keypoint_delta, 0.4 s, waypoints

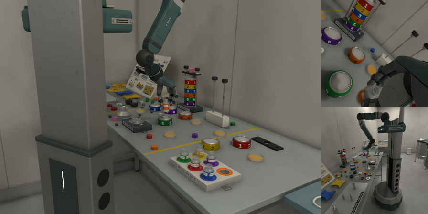R 29 324 1223, -1 100 0, 88 1 48, 23, tips 16 28 124, 24 66 125, 6 66 125. Base. Camera 444, 0 27 96, 100 -1 0

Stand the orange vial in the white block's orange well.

R565501371511500518492499479t501509498i499495499m500497499 B500500500
